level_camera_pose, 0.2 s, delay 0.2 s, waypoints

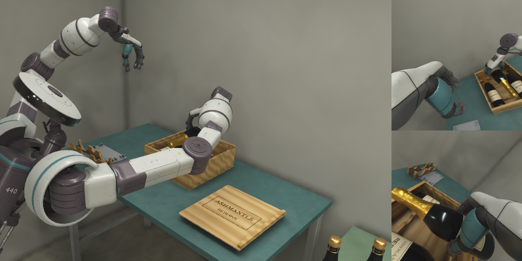R 38 743 1772, -3 100 3, -74 -4 67, 79, tips 20 6 153, 29 105 155, 6 106 155. L -280 406 1740, 2 100 1, -56 2 -83, 46, tips 21 -25 153, 30 -92 155, 6 -91 154. Base. Camera 930, 2 38 92, 100 -4 0
R509686693497600503426496567079t500500500i500500500m500500500 L430601685502600501444502417046t500500500i500500500m500500500 B500500500

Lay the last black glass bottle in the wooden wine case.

R508692693497600503426496567064t502529498i500483499m500492499 Li500499500 B500500501
